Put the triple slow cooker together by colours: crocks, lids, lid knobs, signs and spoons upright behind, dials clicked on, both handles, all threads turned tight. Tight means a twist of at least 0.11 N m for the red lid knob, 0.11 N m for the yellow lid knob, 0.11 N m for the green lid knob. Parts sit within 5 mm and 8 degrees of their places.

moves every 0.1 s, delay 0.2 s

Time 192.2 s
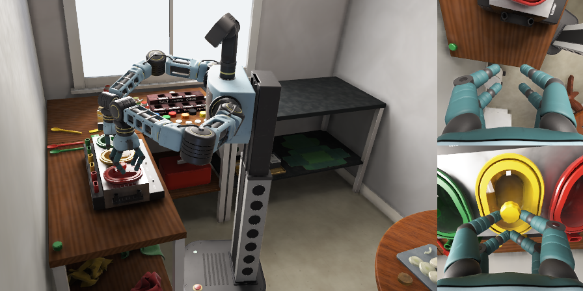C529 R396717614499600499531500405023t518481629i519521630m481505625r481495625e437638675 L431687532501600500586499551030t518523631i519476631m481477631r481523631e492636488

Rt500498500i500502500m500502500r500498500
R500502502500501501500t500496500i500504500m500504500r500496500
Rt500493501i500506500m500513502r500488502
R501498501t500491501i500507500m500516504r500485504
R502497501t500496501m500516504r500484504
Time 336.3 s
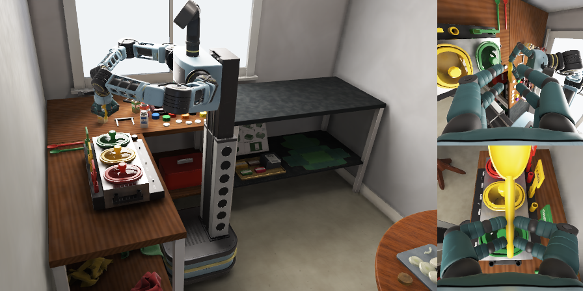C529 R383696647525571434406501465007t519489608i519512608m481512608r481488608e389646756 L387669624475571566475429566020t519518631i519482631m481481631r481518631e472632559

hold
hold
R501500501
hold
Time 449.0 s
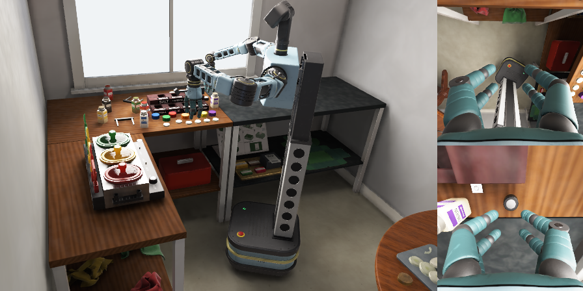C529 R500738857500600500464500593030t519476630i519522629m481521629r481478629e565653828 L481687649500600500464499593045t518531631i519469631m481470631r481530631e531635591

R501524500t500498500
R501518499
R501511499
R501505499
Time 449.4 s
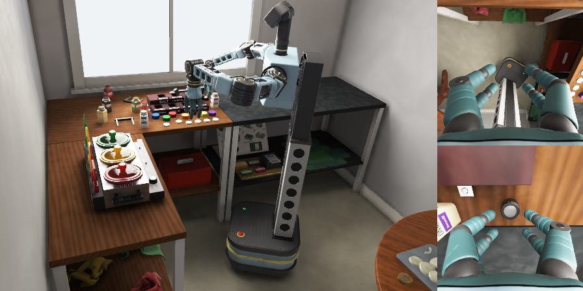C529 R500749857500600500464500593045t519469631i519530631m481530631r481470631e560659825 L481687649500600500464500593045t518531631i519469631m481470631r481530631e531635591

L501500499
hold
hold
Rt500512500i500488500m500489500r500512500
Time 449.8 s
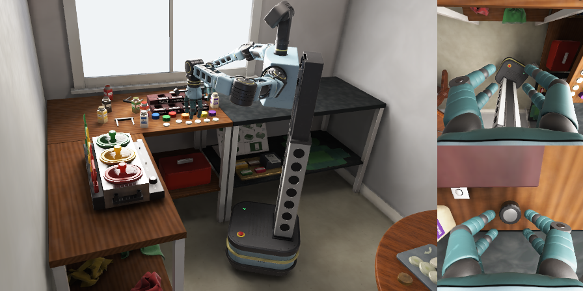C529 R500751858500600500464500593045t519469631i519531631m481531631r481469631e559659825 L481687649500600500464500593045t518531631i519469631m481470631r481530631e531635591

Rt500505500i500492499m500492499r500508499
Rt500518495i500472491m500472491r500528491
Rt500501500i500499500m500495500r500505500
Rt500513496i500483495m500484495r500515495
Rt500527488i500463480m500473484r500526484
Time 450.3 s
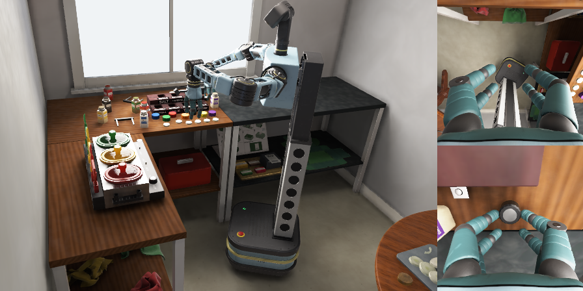C529 R500751858500600500464500593029t519477630i519522630m481515628r481485628e559659825 L481687649500600500464500593045t518531631i519469631m481470631r481530631e531635591

Rt500538477i500448459m500458464r500541464
Rt500535479i500450461m500467472r500533472
R501495499t500534482i500450464m500470476r500530477
R501488499t500531484i500452466m500472478r500528479
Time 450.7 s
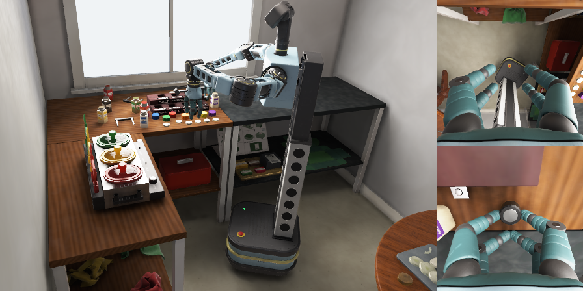C529 R500751858500600500464500593026t519480629i519522631m481504625r481495624e559659825 L481687649500600500464500593045t518531631i519469631m481470631r481530631e531635591

R501476499t500531485i500452468m500473479r500527480
R501465499500501500500t500530486i500453469m500474481r500526481
R501452499t500529487i500454471m500475482r500525482
R500442499500503500500t500529487i500455472m500476483r500524483
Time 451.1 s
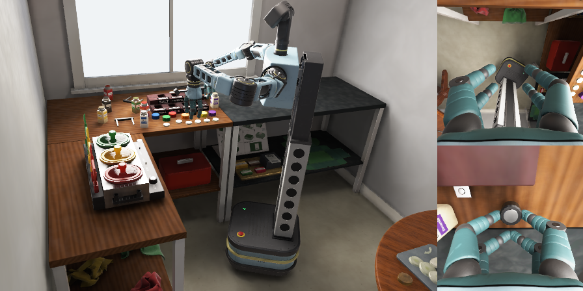C529 R500747858500600500464500593026t519480629i519522631m481505625r481495625e562656827 L481687649500600500464500593045t518531631i519469631m481470631r481530631e531635591

R499435493500504500500t500528487i500456473r500524484
R498434483500505500500t500528488i500457474m500477485r500523485
R495444466500505500500t500527488i500458475m500478485r500522486
R492461449500505499500i500458476m500478486e511486503
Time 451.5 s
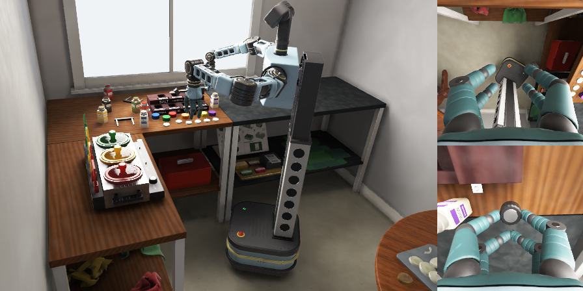C529 R500729857500600500467500594026t519480630i519522631m481505625r481495625e569649830 L481687649500600500464500593045t518531631i519469631m481470631r481530631e531635591

R489478436499506499500t500526489i500459477m500479486r500520487e504491501
R487490428499507499500t500525490i500460478m500480488e496493499 Le499498502
R487497425499507500500t500524490r500519488
R487499424499508500500i500461479m500481488
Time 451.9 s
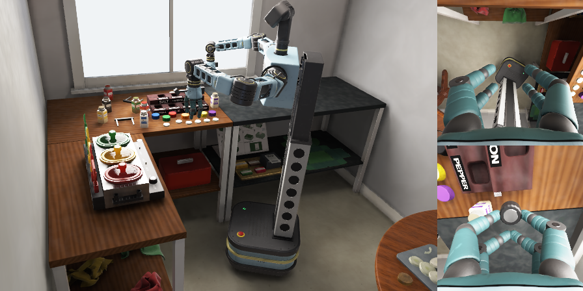C529 R498717844500600501472499596027t519479630i519522631m481505626r481495625e572646831 L481687649500600500464500593045t518531631i519469631m481470631r481530631e531634591

R487500424499508500500t500524490i500462480m500482488r500518489
R487500424499508500500t500523491i500463481m500482489r500517490
R487500424499508500500m500483489
R487500424499508500500t500522491m500483490r500516490e467496489
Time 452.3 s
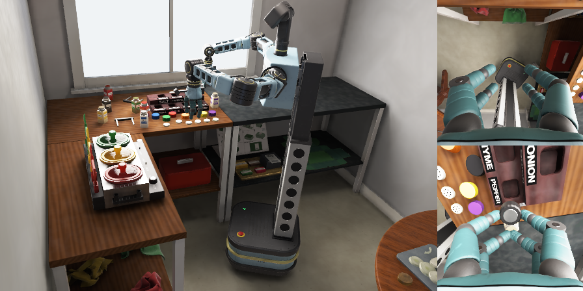C529 R494716817500600501481499598027t519479630i519522631m481505626r481495625e567645829 L481687649500600500464500593045t518531631i519469631m481470631r481530631e532634591

R488500424499508500500i500464481e461496485
R488500425499508500500i500464482m500484490e459496482
R488499425499508500500e458497479
R488499426499508500500e455499474
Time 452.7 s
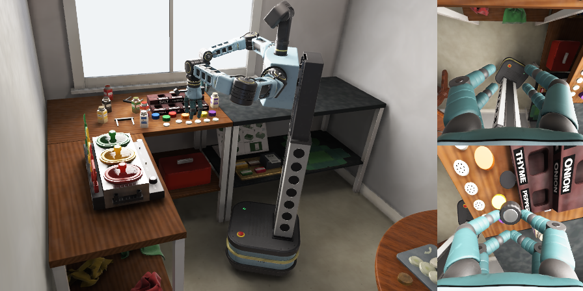C529 R491717793500600501490499600027t519479630i519522631m481505626r481495626e556644825 L481687649500600500464500593045t518531631i519469631m481470631r481530631e532634591

R487499426499508500500e455499470 Le498503501
R487500426499508500500e454501465
R487500426499508500500e456502462
R488499426499507501500e458501458
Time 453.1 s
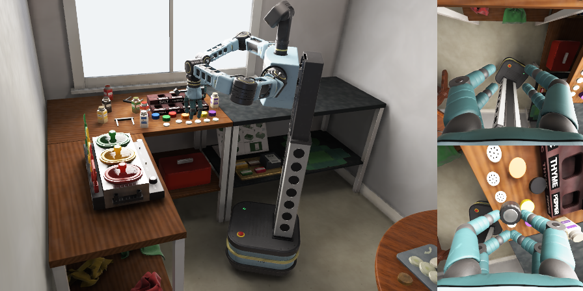C529 R488717772500600501498499600027t519479630i519522631m481505626r481495626e546643818 L481687649500600500464500593045t518531631i519469631m481470631r481530631e531634591

R488499426500507501500
R488499426500507501500
R488499427499506501500
R488499430499505500500
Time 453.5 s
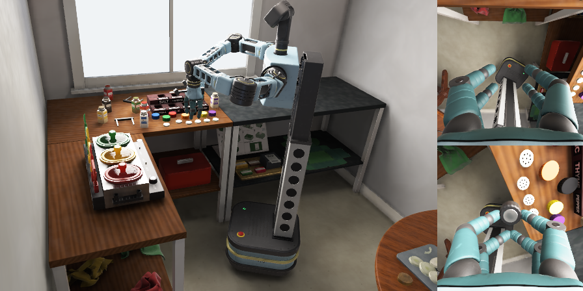C529 R484717745501600501507499600027t519479630i519522631m481505626r481495626e529644800 L481687649500600500464500593045t518531631i519469631m481470631r481530631e531635591

R489500436499504501500
R491499444499504501500
R493500455
R495499467
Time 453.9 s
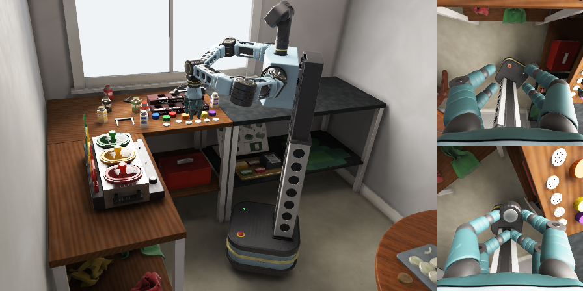C529 R481717725501600501513499599027t519479630i519522631m481505626r481495626e523645786 L481687649500600500464500593045t518531631i519469631m481470631r481530631e531635591

R497499479
hold
R500499497500501500500
hold
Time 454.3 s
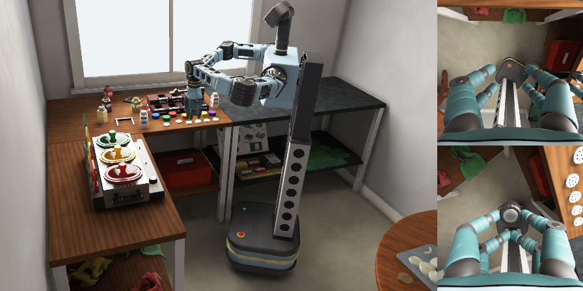C529 R479717712500600500515500599027t519479630i519522631m481505626r481495626e520646775 L481687649500600501464499593045t518531631i519469631m481470631r481530631e531635591

hold
hold
hold
hold
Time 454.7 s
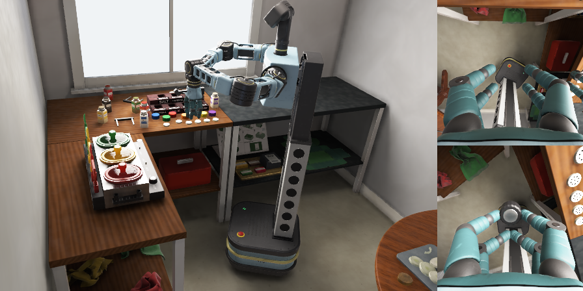C529 R479717711501600500516500599027t519479630i519522631m481505626r481495626e519646774 L481687649500600501464499593045t518531631i519469631m481470631r481530631e531635591

R502500502
R502500503
hold
hold
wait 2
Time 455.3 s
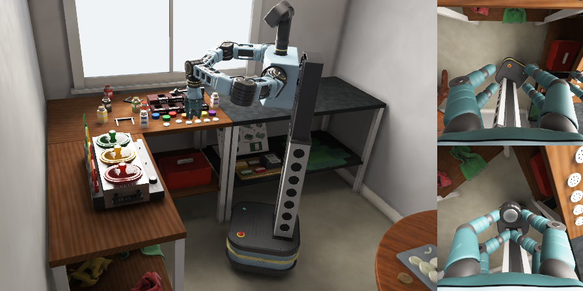C529 R479717711501600500516500599027t519479630i519522631m481505626r481495626e519646774 L481687649500600501464499593045t518531631i519469631m481470631r481530631e531635591

B502501503
B508502511
B518505522
B528508534
B536512544
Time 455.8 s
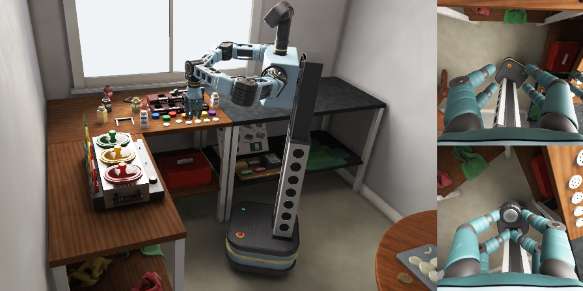C529 R476716707500600500513500599027t519479630i519522631m481505626r481495626e514646771 L481686645499600500461499592045t518531631i519469631m481470631r481530631e531635588

Rt500522492i500463481 B542514553
B547516560
B550517565
B552518566
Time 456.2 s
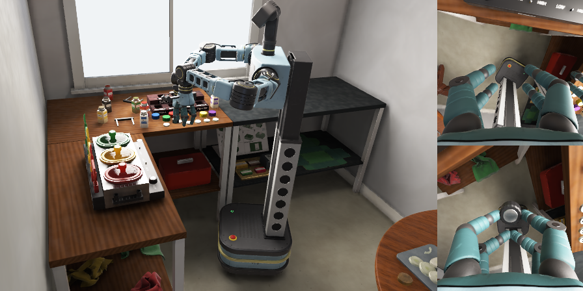C529 R460717689501600500500500600027t519479630i519522631m481505626r481495626e495647760 L472687628500600500450500586045t518531631i519469631m481470631r481530631e531635580

Rt500522492i500465482m500485491r500515491 B551518566
B549518564
Rt500521492i500466483m500486492r500514492 B546516559
Rt500520493i500467484r500513493 B541514552
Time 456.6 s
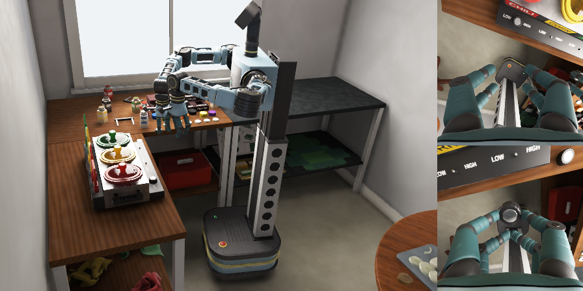C529 R442717654501600501479500598027t519478630i519522631m481505626r481495626e456646728 L466687597500600500432500573045t518531631i519469631m481470631r481530631e535635562

Rm500487493 B534511543
Ri500468484 B526508533
B517505521
Rt500519493i500469485m500488493r500512493 B507502510
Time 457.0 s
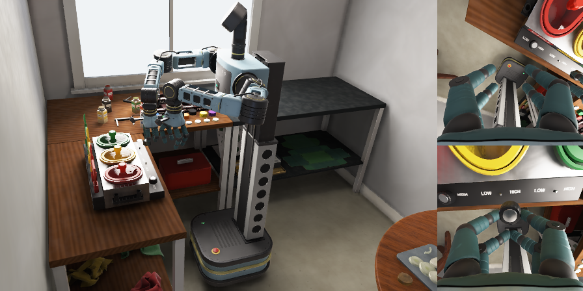C529 R434717633500600501467499594027t519478631i519522631m481505626r481495626e441646710 L466687579500600501424499565045t518531631i519469631m481470631r481530631e538635553

hold
Rr500511494
Rr500512493
Ri500468485
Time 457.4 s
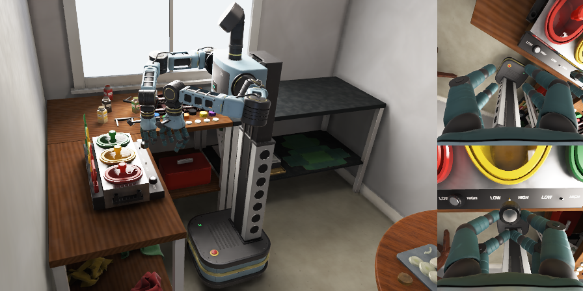C529 R434716629500600501464500593027t519478630i519522631m481506626r481495626e437646704 L467686576499600500422499562045t518531631i519469631m481470631r481530631e539635551

hold
hold
hold
hold
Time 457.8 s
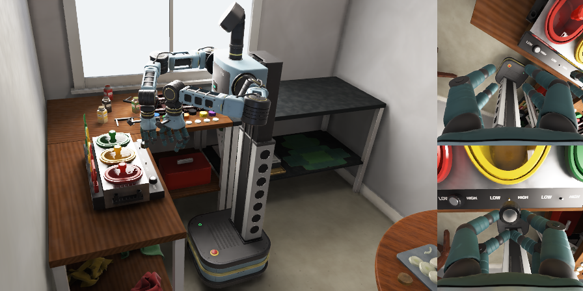C529 R433717629500600501464499593027t519478630i519522631m481506626r481495626e437646704 L466687576500600501422499562045t518531631i519469631m481470631r481530631e539635551

R502503502
R503508501499500501500
R503512501
R502512501
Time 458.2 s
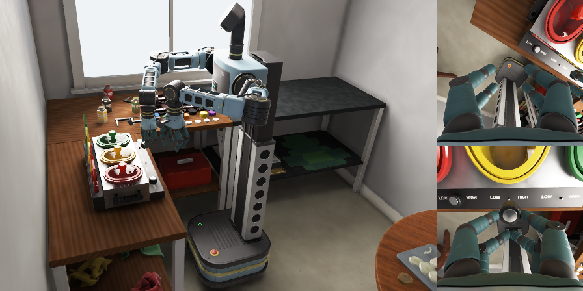C529 R434718629500600500464500593027t519478630i519522631m481506626r481495626e437647704 L467687576500600500422499562045t518531631i519469631m481470631r481530631e539635551

R502509502
hold
hold
hold
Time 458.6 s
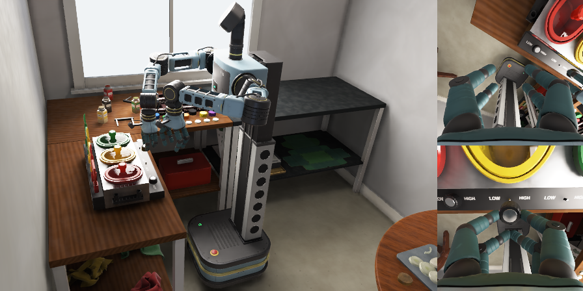C529 R434721629500600500464500593027t519478630i519522631m481506626r481495626e437648704 L467687576500600500422499562045t518531631i519469631m481470631r481530631e539635551

R500499501
hold
R500503501
R501510501
R501519501
R501528500
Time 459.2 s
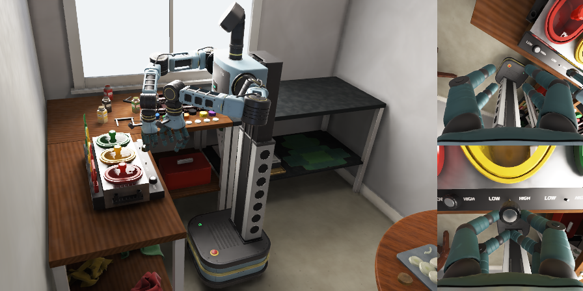C529 R434722629500600500464500593027t519478630i519522631m481506626r481495626e437648704 L467687576500600500422499562045t518531631i519469631m481470631r481530631e539635551

R501532500
R501531501499500500500
R500526501
R501521501
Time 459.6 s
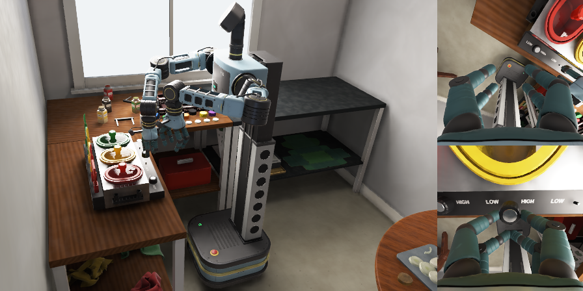C529 R434732628500600500464500593027t519478630i519522631m481506626r481495626e438654702 L467687576500600500422499562045t518531631i519469631m481470631r481530631e539635551

R501517501
R501514502
R500510501
R500506501
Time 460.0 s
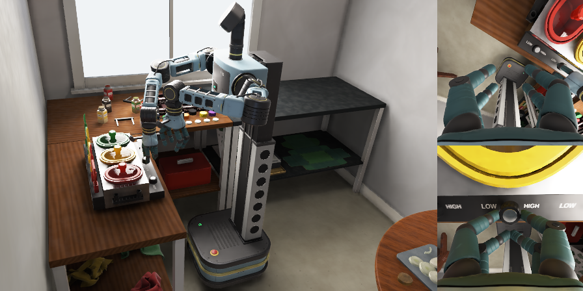C529 R434738628500600499464500593027t519478630i519522631m481506626r481495626e439657701 L467687576500600500422499562045t518531631i519469631m481470631r481530631e539635551

hold
hold
hold
R501503502
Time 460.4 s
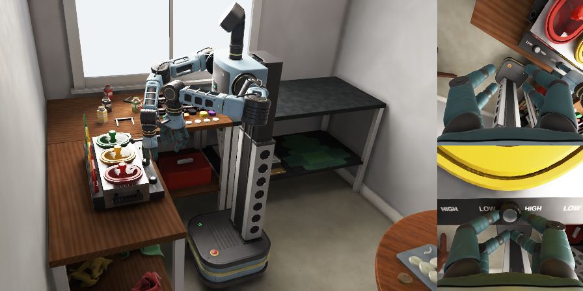C529 R434740628500600499464501593027t519478630i519522631m481506626r481495626e439658701 L467687576500600500422499562045t518531631i519469631m481470631r481530631e539635551

R501506502
R501510501
R501513501
R501515501t500520494i500467484m500487493r500513493 L500500501
R500516502t500522492m500486492r500514492
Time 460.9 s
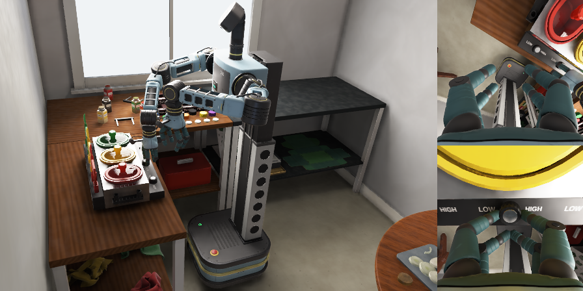C529 R434741628499600499464501593027t519479630i519522631m481506626r481495626e439659701 L467687576500600500422499562045t518531631i519469631m481470631r481530631e539635551

R500515502t500522491i500466484m500484491r500515491
Rt500523491i500466484m500484490r500516491
R500514502501499498500t500524490i500464483m500482489r500517489
Rt500526489i500461480m500480487r500520487
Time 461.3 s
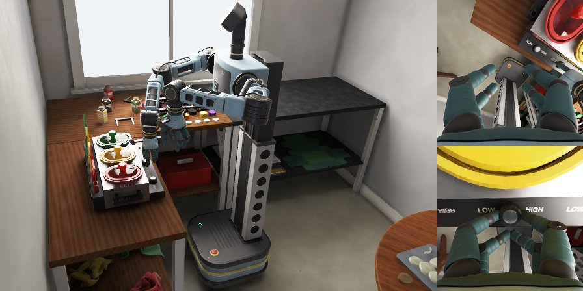C529 R434742628498600498465501594026t519479630i519522630m481505626r481495626e440659700 L467687576499600500422499562045t518531631i519469631m481470631r481530631e539634551

Rt500526488i500460479m500479486r500521486
Rt500527488i500459478m500478485
hold
Ri500459477m500477484r500522485
R500511502
R500506502
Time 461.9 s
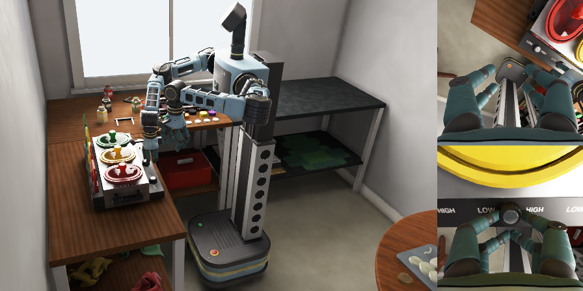C529 R434742628497600499464500593026t519480629i519522630m481505626r481495626e440659700 L467687576499600500422499562045t518531631i519469631m481470631r481530631e539635551

R500501502
R500497502
R500495502
hold
Ri500459478m500478485
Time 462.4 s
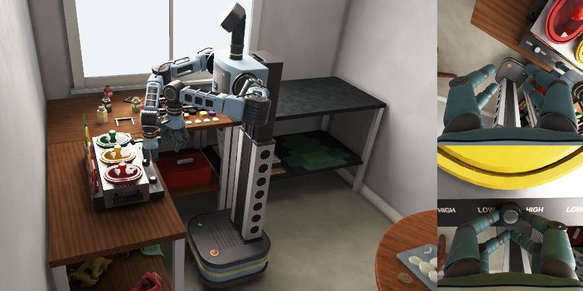C529 R434741628499600499464500593026t519480630i519522630m481505626r481495626e440659700 L467687576500600500422499562045t518531631i519469631m481470631r481530631e539635551

Rt500526488i500460478m500479486r500521486
Rt500526489i500461479m500480487r500520487
Rt500525489i500462480m500481487r500519488
Rt500519493i500471487m500486491r500514492
Rt500507498i500489497m500495497r500505497
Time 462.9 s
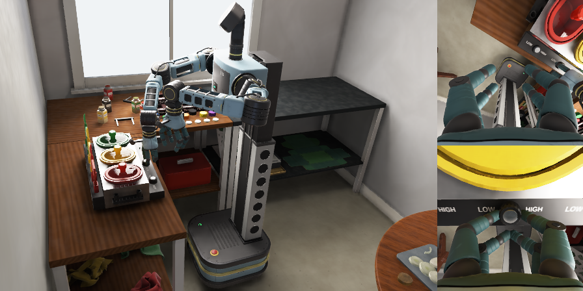C529 R434741628500600500464500593027t519479630i519522630m481505626r481495626e439659701 L467687576500600500422499562045t518531631i519469631m481470631r481530631e539635551

Rt500499500i500501500m500501500r500499500
Rt500497500i500503500m500503500r500497500
Rt500496499i500505499m500504500r500495500
Rt500490500i500510500m500517503r500483503
Ri500508500m500519504r500481504
Rt500496501i500503500m500518504r500482504
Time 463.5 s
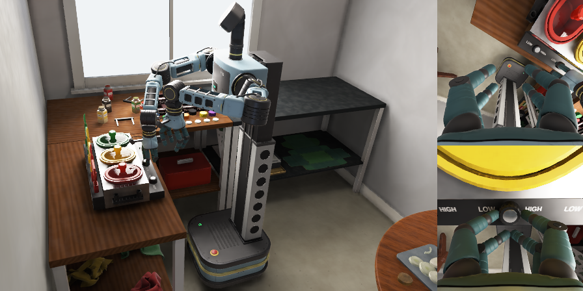C529 R434740628500600499464501593035t519475630i519526630m481509626r481491626e439659701 L467687576500600500422499562045t518531631i519469631m481470631r481530631e539635551

Rm500511502
Ri500499500m500506501r500493501
Rm500504501r500496501
hold
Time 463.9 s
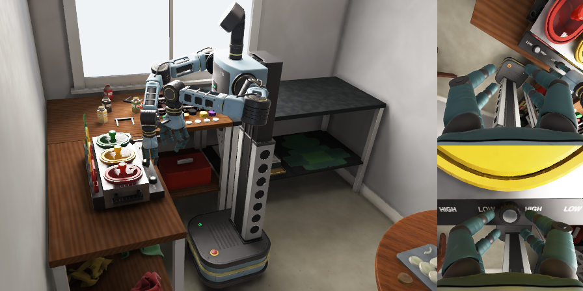C529 R434740628500600499464501593046t519469631i519531631m481528630r481473630e439659701 L467687576500600500422499562045t518531631i519469631m481470631r481530631e539635551

hold
R501492501t500497500i500503500m500504500r500496500
R501483501r500497500
R501470501
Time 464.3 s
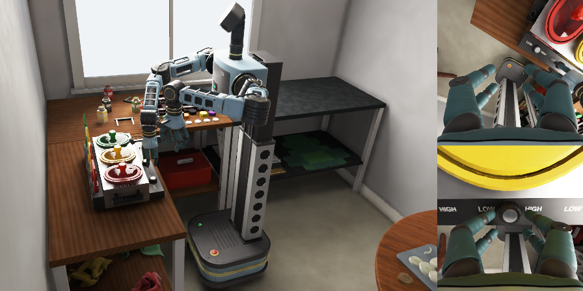C529 R434740628500600499464500593045t519469631i519531631m481530631r481470631e439659701 L467687576500600500422499562045t518531631i519469631m481470631r481530631e539635551

R501460502500499500500
R499450506500495500500
R497446514500491500500
R492457533500485500500
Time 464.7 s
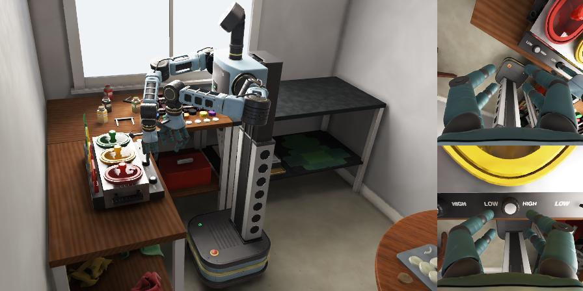C529 R434729629500600499463501593051t519466631i519533631m481533631r481467631e437653703 L467687576500600500422499562045t518531631i519469631m481470631r481530631e539635551

R486474551500481500500
R482489566501477499500
R480497572501474499500
R480499574501472499500
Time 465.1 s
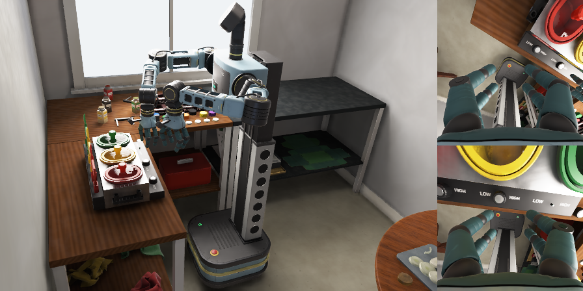C529 R430718641499600499446501584051t519466631i519533631m481534631r481467631e433646717 L467687576500600501422499562045t518531631i519469631m481470631r481530631e539635551

R481500574501470500500
R481500574501470500500e510494563
R481501574501470500500
R481502574501470500500
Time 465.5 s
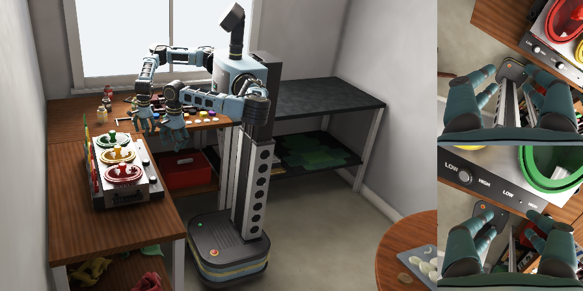C529 R422718664500600499422501563051t519466631i519533631m481534631r481467631e433645739 L467687576500600501422499562045t518531631i519469631m481470631r481530631e539635551

R481504573502471500500
R482514568502474500500
R484524560502478499500
R489534544501482499500
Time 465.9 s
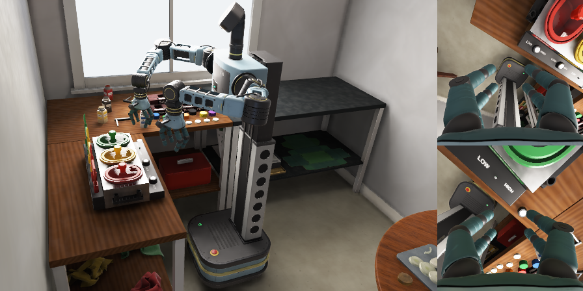C529 R415719687500600499406500535051t519466631i519533631m481534631r481467631e438644757 L467687576500600500422499562045t518531631i519469631m481470631r481530631e539635551

R493537529501486500500
R497533516501490500500
R499525508500494501500
R500515504
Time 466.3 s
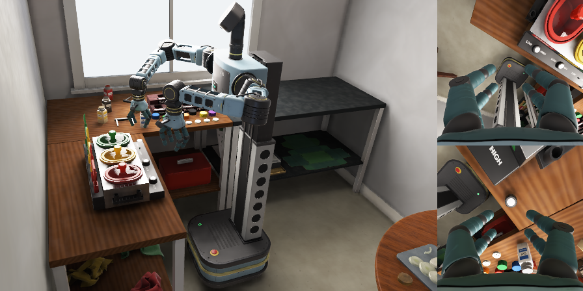C529 R411730698501600500402500518051t519466631i519533631m481534631r481467631e441648763 L466687576500600500422499562045t518531631i519469631m481470631r481530631e539635551

R501508502
R501502501500499500500
R501500500
hold
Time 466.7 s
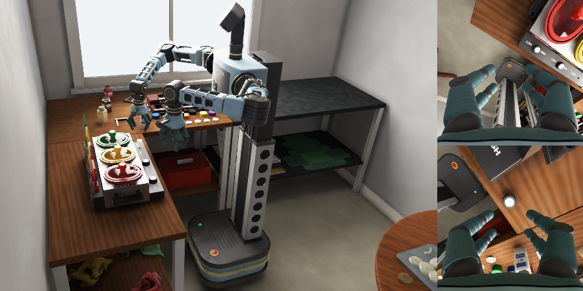C529 R411734699500600500401500515051t519466631i519533631m481534631r481467631e441650763 L467687576500600500422499562045t518531631i519469631m481470631r481530631e539635551

hold
R501507500t500504500i500495500m500494500r500505500
R501515500t500514497i500479496m500478495r500521495
R502527501t500506499i500491499m500490498r500510498e495506491
